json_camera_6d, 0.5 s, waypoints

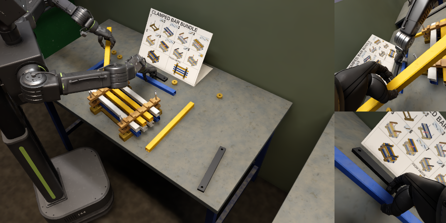R -102 -189 1716, 2 67 75, 62 -59 51, 32, tips 12 17 104, 20 61 105, 5 61 105, -8 34 55, -17 33 50. L -311 -336 1596, 3 66 75, -99 10 -5, 20, tips 12 -24 104, 20 -56 105, 5 -57 104, -8 -36 47, -18 -35 43. Base. Camera 1190, -2 -66 -75
{"right": {"position": [-0.102, -0.189, 1.716], "rotation": [-0.784, -0.451, 0.426, 0.620, -0.595, 0.511], "gripper": 0.032, "thumb": [0.012, 0.017, 0.104], "index": [0.020, 0.061, 0.105], "middle": [0.005, 0.061, 0.105], "ring": [-0.008, 0.034, 0.055], "little": [-0.017, 0.033, 0.050]}, "left": {"position": [-0.311, -0.336, 1.596], "rotation": [0.105, 0.745, -0.659, -0.994, 0.096, -0.050], "gripper": 0.020, "thumb": [0.012, -0.024, 0.104], "index": [0.020, -0.056, 0.105], "middle": [0.005, -0.057, 0.104], "ring": [-0.008, -0.036, 0.047], "little": [-0.018, -0.035, 0.043]}, "base": [0.000, 0.000, 0.000]}

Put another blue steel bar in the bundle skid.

{"right": {"position": [-0.102, -0.187, 1.720], "rotation": [-0.790, -0.446, 0.421, 0.613, -0.601, 0.512], "gripper": 0.005, "thumb": [0.015, 0.040, 0.099], "index": [0.019, 0.049, 0.103], "middle": [0.005, 0.048, 0.102], "ring": [-0.008, 0.034, 0.052], "little": [-0.017, 0.033, 0.048]}, "left": {"position": [-0.310, -0.337, 1.595], "rotation": [0.102, 0.746, -0.658, -0.994, 0.098, -0.044], "gripper": 0.006, "thumb": [0.014, -0.040, 0.099], "index": [0.019, -0.049, 0.102], "middle": [0.004, -0.050, 0.102], "ring": [-0.008, -0.035, 0.047], "little": [-0.018, -0.034, 0.043]}, "base": [0.000, 0.001, -0.001]}
